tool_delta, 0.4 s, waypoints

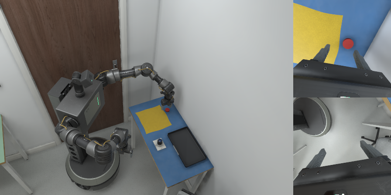R -97 1682 847, 0 100 0, 97 0 -25, 110. L 263 1754 1358, 0 100 -1, 92 0 40, 75. Base. Camera 2597, 4 77 64, 100 -5 0

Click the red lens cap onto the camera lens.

R499500500 L516511503500500500500
